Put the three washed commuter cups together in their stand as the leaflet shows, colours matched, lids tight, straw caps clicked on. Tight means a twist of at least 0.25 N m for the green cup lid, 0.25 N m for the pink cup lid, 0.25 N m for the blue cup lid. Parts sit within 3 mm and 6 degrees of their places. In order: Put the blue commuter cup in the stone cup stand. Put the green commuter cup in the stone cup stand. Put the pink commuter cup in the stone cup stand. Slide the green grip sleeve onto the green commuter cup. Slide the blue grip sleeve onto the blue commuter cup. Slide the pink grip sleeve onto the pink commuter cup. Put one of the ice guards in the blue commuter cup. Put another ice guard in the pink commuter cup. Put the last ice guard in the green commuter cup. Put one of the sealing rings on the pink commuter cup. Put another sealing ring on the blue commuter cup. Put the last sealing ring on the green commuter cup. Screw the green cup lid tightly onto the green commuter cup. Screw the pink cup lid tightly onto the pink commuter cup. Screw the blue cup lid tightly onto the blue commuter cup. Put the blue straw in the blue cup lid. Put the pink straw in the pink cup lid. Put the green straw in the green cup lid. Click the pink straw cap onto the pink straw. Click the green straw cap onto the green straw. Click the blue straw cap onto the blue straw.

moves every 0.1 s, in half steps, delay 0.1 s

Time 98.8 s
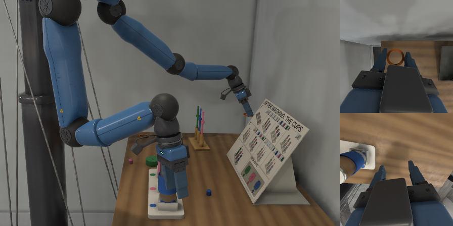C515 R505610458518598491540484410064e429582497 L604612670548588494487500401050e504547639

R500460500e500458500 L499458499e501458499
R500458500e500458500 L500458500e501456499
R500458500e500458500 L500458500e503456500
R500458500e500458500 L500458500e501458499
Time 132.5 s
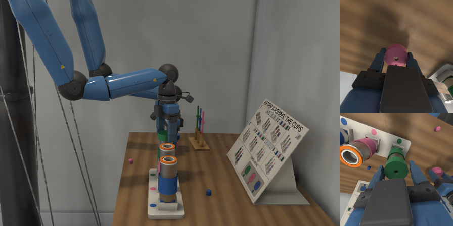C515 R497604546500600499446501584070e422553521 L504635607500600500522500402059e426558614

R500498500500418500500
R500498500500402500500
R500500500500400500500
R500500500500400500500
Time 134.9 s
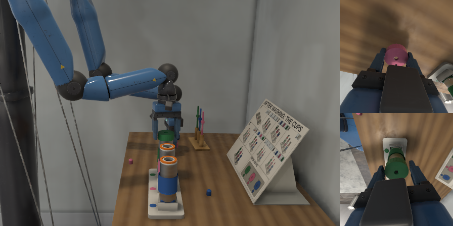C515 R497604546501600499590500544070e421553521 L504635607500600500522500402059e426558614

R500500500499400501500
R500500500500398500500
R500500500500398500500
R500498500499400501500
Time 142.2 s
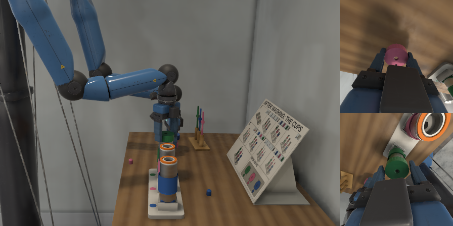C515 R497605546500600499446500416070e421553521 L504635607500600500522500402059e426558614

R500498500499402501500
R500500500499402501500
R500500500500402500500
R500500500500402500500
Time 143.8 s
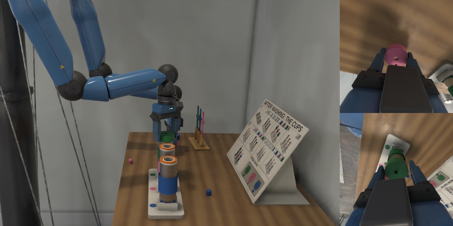C515 R497605546501600499573500568070e421553521 L504635607500600500522500402059e426558614

hold
R500498500500502500478
hold
hold
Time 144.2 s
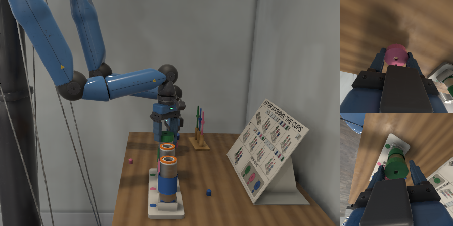C515 R497605546501600499573500569069e421553521 L504635607500600500522500402059e426558614

hold
R500500500
hold
R500500500500520500500
R500500500500558500500
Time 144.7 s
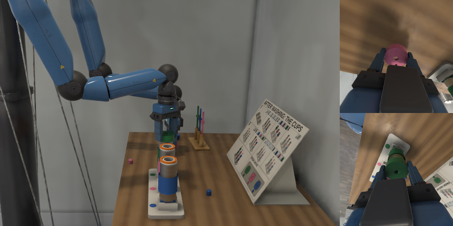C515 R497605546501600499574500567059e421553521 L504635607500600500522500402059e426558614

R500500500500582500500
R500500500500590500500
R500500500500592500500
R499500501500590500500
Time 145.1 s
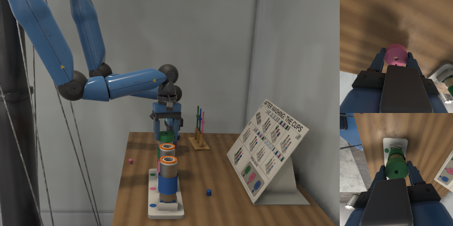C515 R497605546500600499599500511059e422553521 L504635607500600500522500402059e426558614

R499500501500590500500
R499500499501592499500
R499500499501590499500
R500500500500590500500
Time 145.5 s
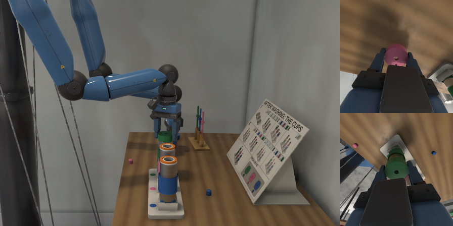C515 R497605546501600499583499445059e421553521 L504635607500600500522500402059e426558614

R499500501500590500500
R499500501501592499500
R500500500501582499500
R500500500501566499500
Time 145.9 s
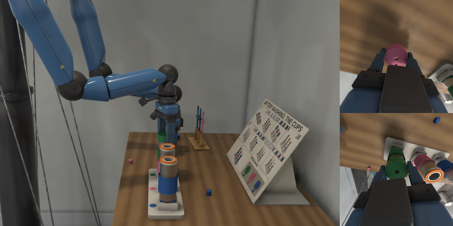C515 R497605546500600499529499404059e421553521 L504635607500600500522500402059e426558614

R500500500500544500500
R499500501500524500500
hold
hold
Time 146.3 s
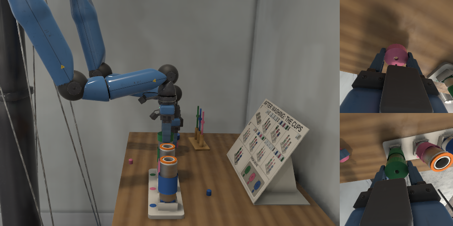C515 R497605546500600499505499400059e421553521 L504635607500600500522500402059e426558614

R500500500500504500514
hold
hold
hold
hold
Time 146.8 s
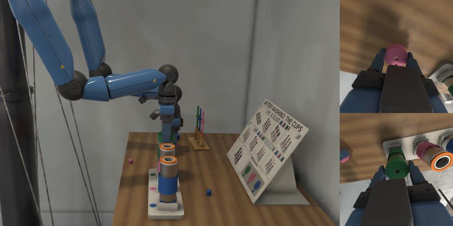C515 R497605546500600499504499400073e421553521 L504635607500600500522500402059e426558614

hold
R500496500 L500496497500498500500
R499474501 L498482482500492500500
R496450499500502497500 L498466465500484500500
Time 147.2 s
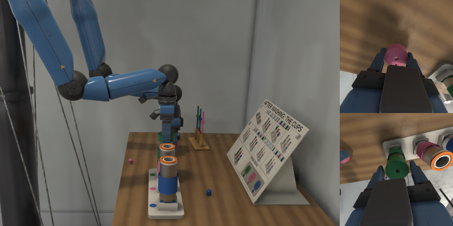C515 R497603546500600499503499400073e422553521 L504633605500600500524500403059e426558613

R479448482503500486500 L498450448500474500500
R456462462506500475500 L498438434499468501500
R437484447505500472500 L497432426499466501500
R430504440505500472500 L495430425500466500500
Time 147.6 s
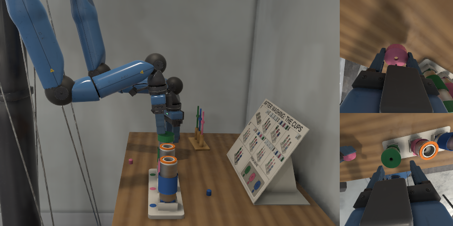C515 R489594539516599502503502400073e406558515 L503620592500600500546500411059e426558611

R430520437504500470500 L495430425500466500500
R435528438503500472500 L497432426499466501500
R439528442503500475500 L500436426499466501500
R442526448501500476500 L500438426499466501500
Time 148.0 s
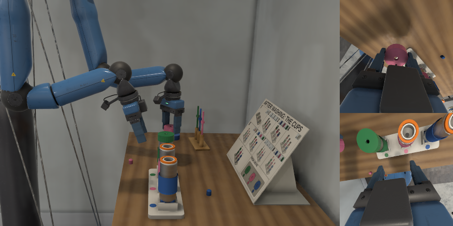C515 R474599526537593505504504400073e376559507 L502605575500600500568500426059e429557606

R453522456501500479500 L498442422499466501500
R466516469501500484500 L497448418499464501500
R483508483 L495460414500464500500
L495470411500466500500
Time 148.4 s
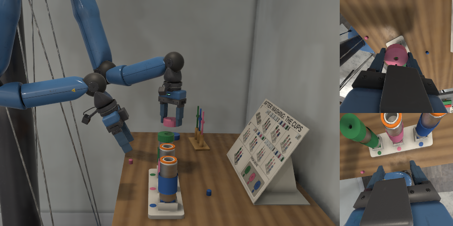C515 R466603519547588506504504400073e359555506 L501594557500600500585500447059e436554598

L495480411500466500500
L495488408500466500500
L492494408499466499500
L491498410499464499500
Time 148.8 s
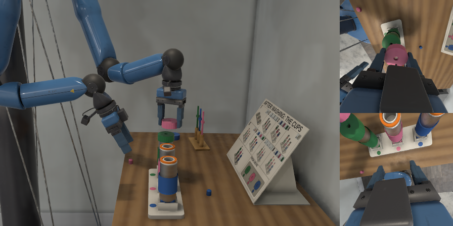C515 R467603519547588506504504400073e360555506 L500591537500600501596500471059e441549587

L492504414499464499500
L494510424499466499500
L497520446500470500500
L498528470500476500500
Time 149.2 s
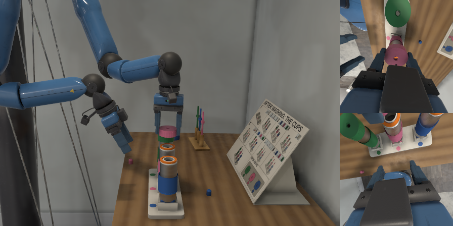C515 R466603518547588506504504400073e360555506 L498593520500600501600500497059e444543577

L499520487499486499500
hold
R499498501
hold
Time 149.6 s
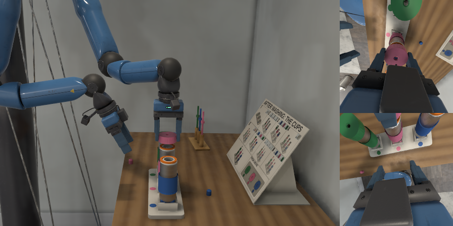C515 R466603519547588506504504400073e360555506 L498596518500600500600500503059e444543576

hold
hold
R500502500
R500504500
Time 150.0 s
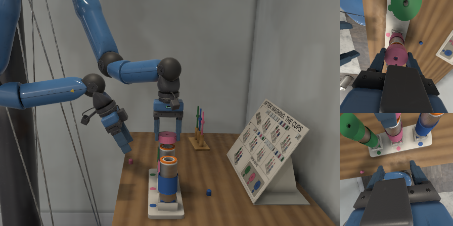C515 R466603519547588506504504400073e359555506 L498596518500600500600500503059e444543576

hold
hold
hold
L500510500
L501522501
